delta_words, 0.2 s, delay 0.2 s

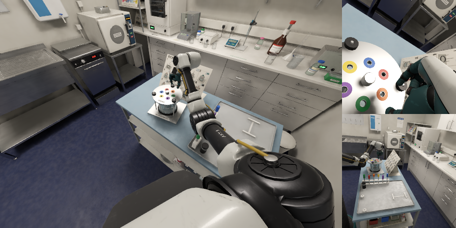R 25 462 642, 0 100 0, -66 0 75, 27, tips 15 18 124, 15 76 125, 7 44 74, -10 41 66, -22 39 60. Base. Head -25 50. Camera 688, 0 77 64, 100 0 0

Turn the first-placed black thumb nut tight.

R right 1 tipaway 0 close 1t500500500i500500500m500500499r500500500l500500500 B500500554 E501500
